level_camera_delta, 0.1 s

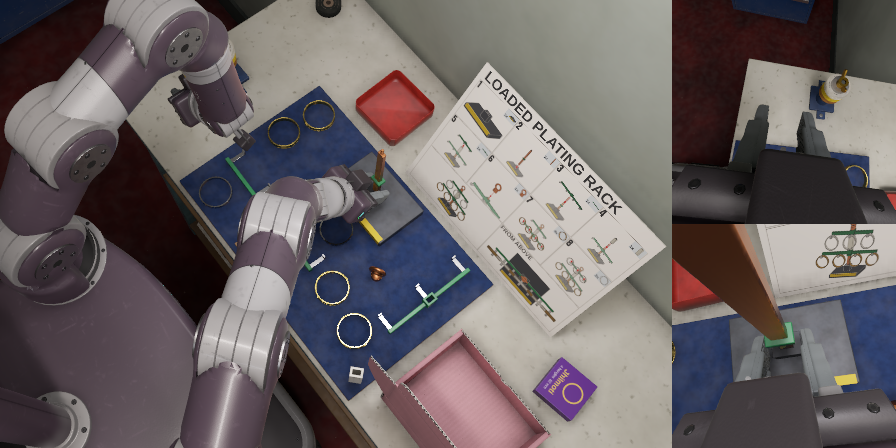R 78 1301 533, 53 74 41, 62 0 -79, 34. L -242 1132 643, -40 73 55, 80 -1 60, 32. Base. Camera 1387, 1 94 34, 100 -1 0

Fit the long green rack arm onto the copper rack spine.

R498499498500500500500 L500500500 B500500500
